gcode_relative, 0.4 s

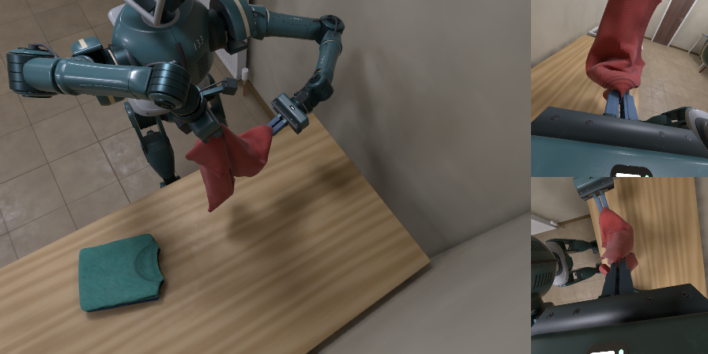R 444 -57 1331, -1 37 -93, 100 1 -1, 3. L 415 107 1143, 11 -94 -33, -99 -12 1, 5. Base. Camera 846 -243 2010, -33 29 -90, 53 85 8

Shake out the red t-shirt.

T1 G91 G1 X-1.3 Y-11.9 Z-30.4 A3.4 B0.2 C0.0 S5.2
T2 G91 G1 X9.1 Y25.2 Z68.8 A12.2 B1.0 C-3.5 S6.0
